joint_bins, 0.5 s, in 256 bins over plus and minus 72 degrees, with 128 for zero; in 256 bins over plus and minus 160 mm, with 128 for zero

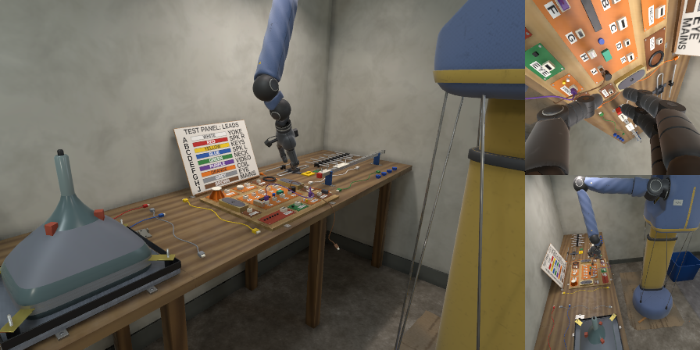R joints 35 99 -98 116 -61 -26 -139, 52 -763 891, -46 -26 -85, -28 -87 42, 32, tips 0 -28 177, 15 26 178, -15 26 178. Torso joints 921. Base. Camera 960 194 1232, -59 -75 -29, -78 62 0

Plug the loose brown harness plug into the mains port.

132 135 122 138 136 125 180 57 128 128 128 128 128 128 128 128 128 127 128 128 128
